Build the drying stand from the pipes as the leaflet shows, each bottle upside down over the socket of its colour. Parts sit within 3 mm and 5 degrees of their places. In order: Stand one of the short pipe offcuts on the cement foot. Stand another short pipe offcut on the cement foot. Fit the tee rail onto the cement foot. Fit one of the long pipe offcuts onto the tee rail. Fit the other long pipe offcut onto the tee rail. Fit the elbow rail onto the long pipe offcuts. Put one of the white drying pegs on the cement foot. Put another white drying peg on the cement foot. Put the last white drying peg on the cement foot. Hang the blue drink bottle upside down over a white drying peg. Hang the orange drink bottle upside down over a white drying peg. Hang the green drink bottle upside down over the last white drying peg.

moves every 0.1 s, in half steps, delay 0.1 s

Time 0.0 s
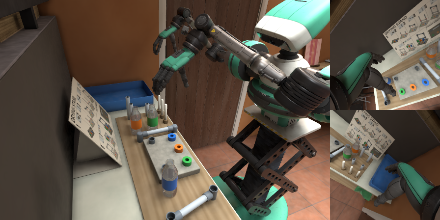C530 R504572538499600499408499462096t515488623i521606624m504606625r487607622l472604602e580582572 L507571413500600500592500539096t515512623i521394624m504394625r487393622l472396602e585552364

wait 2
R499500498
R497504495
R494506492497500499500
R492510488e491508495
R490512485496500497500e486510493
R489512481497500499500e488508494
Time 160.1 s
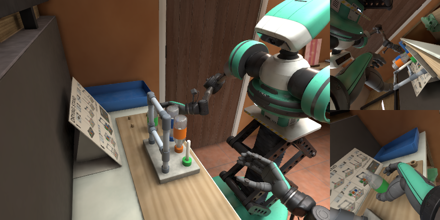C530 R493633470415528455453500588069t515505625i524588625m507589626r490541566l478539559e578627546 L564625370407488534466498406068t514495624i521412625m504412625r487411622l473411609e680609347

R469510481
R485504492
hold
hold
R500500500
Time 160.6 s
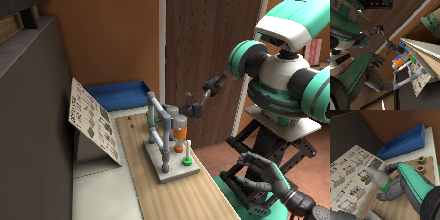C530 R487636466415527454452500588069t515505625i524588625m507589626r490541566l478539559e575629541 L564625369407488534466498406068t514495624i521412625m504412625r487411622l473411609e680609347

hold
Rt500504500i500494500m500494500
R500496500t500510500i500489500m500489500
Rt500510500i500488500m500488500
Rt500510500i500495500m500495500
Rt500498500i500496500m500496500
Rt500502499i500499500m500498499r500500499
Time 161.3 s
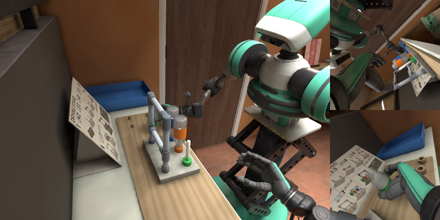C530 R486635466415527454452500588050t515513625i524577625m507578626r490541566l478539559e575629541 L564625369407488534466498406068t514495624i521412625m504412625r487411622l473411609e680609347

Rt501506499i500496500m500496499r500500497l501500498
Rt501512499m500496499
R500494500i499496499r500500497l501501497
R500480500t500512499i499493499m499493499r500500497e489492505
R503456496i499492499m499492499l501501498
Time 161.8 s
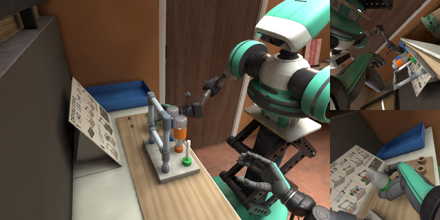C530 R486635466415527454452500588047t515515624i524577626m507577625r490540563l479539557e575629541 L564625369407488534466498406068t514495624i521412625m504412625r487411622l473411609e680609347

R507426486r500500497l500500498
R514400473t501512498i500494499l500500498
R520380462
R524370453m500494498r500501497l500501498e461518428
R524368449501500502500e475534390
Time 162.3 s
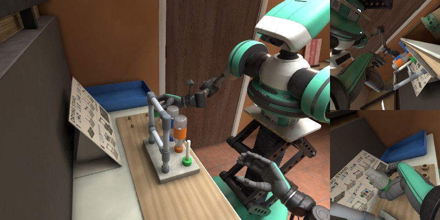C530 R488619463416527454452500588046t515514624i524575625m506575626r490540560l479540554e569629536 L564625369407488534466498406068t514495624i521412625m504412625r487411622l473411609e680609347

R528368447e490544357
R531372448t500512499m500495499r500501498l500501498e480524350
R540386444493498503500
R546408438482494504500
R546440443465488506500
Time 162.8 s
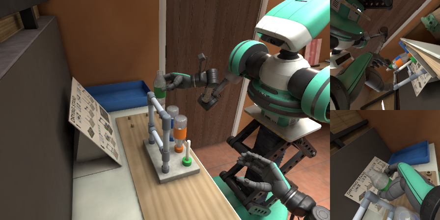C530 R496585449416527453452501588046t515514624i524575625m506575625r490542556l478542551e562634505 L564625369407488534466498406068t514495624i521412625m504412625r487411622l473411609e680609347

R539468455445484506500
R529492464435480507500
R524500467431478504500e555532500
R520504464430478502500e541524516
R521506461430478498500e515512533
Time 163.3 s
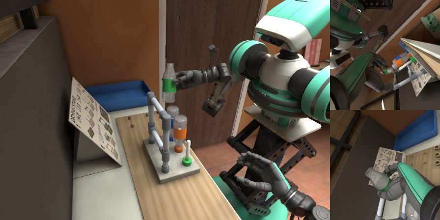C530 R506576436422498437440535572046t515514624i524575625m506575625r490542556l478542551e569638494 L564625369407488534466498406068t514495624i521412625m504412625r487411622l473411609e680609347

R521508459431478495500e505506539
R520508457431478495500e504504536
R517508457431478491500e510506526
R517510457432478488500e508504521
R519510456431478486500e513506514
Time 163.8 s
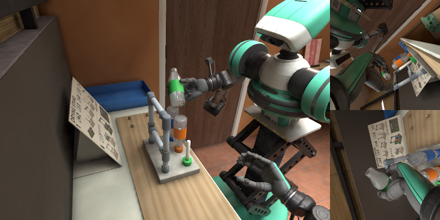C530 R511576426433461437433568529046t515514624i524575625m506575625r490542556l478542551e572640501 L564625369407488534466498406068t514495624i521412625m504412625r487411622l473411609e680609347

R519512456432478483500e512506507
R519510456433478481500e512506501
R519512456434478478500e505502502
R520514457436480477500e504500500
R519516460437480475500e495498503
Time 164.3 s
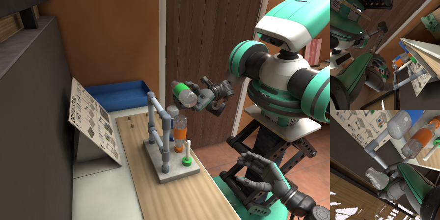C530 R515577415435438455444578473046t515514624i524575625m506575625r490542556l478542551e575641502 L564625369407488534466498406068t514495624i521412625m504412625r487411622l473411609e680609347

R519520460436478473500e500500500
R517522461437478470500e499500498
R518524463438478467500e496498500
R519526466441478464500e494498501
R518532472442478461500e501500502
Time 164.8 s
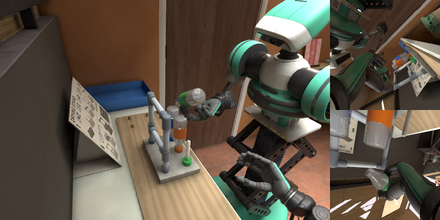C530 R519582406426436479470560426046t515514624i524575625m506575625r490542556l478542551e575641502 L564625369407488534466498406068t514495624i521412625m504412625r487411622l473411609e680609347

R517534476444478460500e512506501
R517536481445480459500e513506505
R517538485447480459500e511504510
R515536489453482462500e510502513
R513532494462484467500e520508510
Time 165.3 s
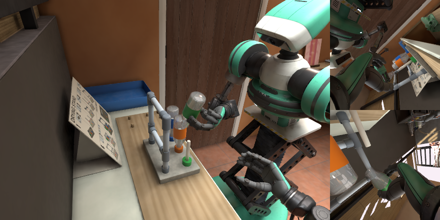C530 R523591401410457491499522402046t515514624i524575625m506575625r490542556l478542551e577642502 L564625369407488534466498406068t514495624i521412625m504412625r487411622l473411609e680609347

R507528497474488477500
R504526498484494485500
R502522499
R503512501498498496500
hold
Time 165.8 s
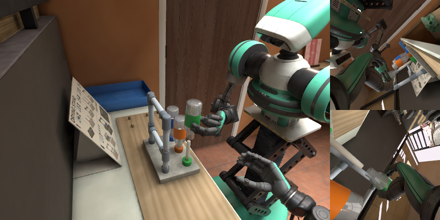C530 R525599400404472491509500400046t515514624i524575625m506575625r490542556l478542551e582644504 L564625369407488534466498406068t514495624i521412625m504412625r487411622l473411609e680609347

R500498500500500500500
hold
hold
R493506503497500499500
R487512506495500498500
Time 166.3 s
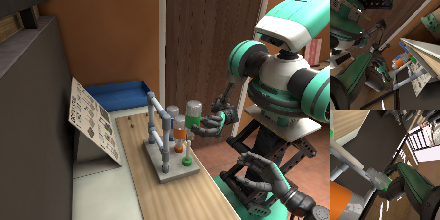C530 R525600400404473490510500400046t515514624i524575625m506575625r490542556l478542551e582644504 L564625369407488534466498406068t514495624i521412625m504412625r487411622l473411609e680609347

R489522505495500498500
R496528502
R502544499
R501558502e525504515
R501570502e526504517
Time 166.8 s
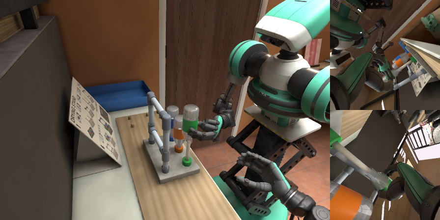C530 R523606400404473491510497401046t515514624i524575625m506575625r490542556l478542551e586645506 L564625369407488534466498406068t514495624i521412625m504412625r487411622l473411609e680609347

R500570500
R500566500
R500556500
R500542500
R500528500
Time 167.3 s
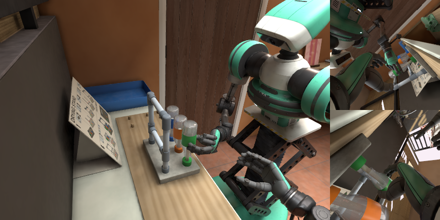C530 R523622400404473491510497401046t515514624i524575625m506575625r490542556l478542551e591645509 L564625369407488534466498406068t514495624i521412625m504412625r487411622l473411609e680609347

R500516500e516502497
R500510500e533504491
Re531504490
hold
hold
